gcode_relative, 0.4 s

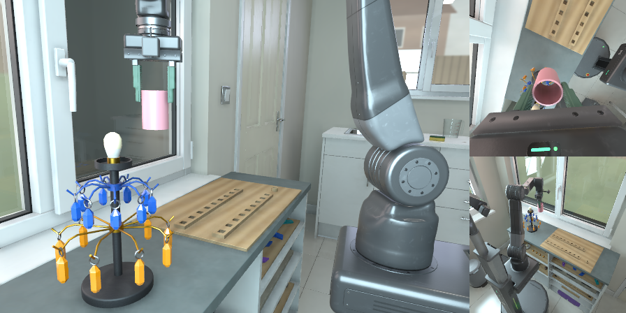R 559 119 365, 0 0 -100, -91 -41 0, 55. Base. Camera 153 710 381, 34 -92 -19, -93 -36 3

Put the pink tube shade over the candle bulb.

G91 G1 X-3.1 Y90.6 Z22.4 A0.0 B0.0 C0.0 S51.6
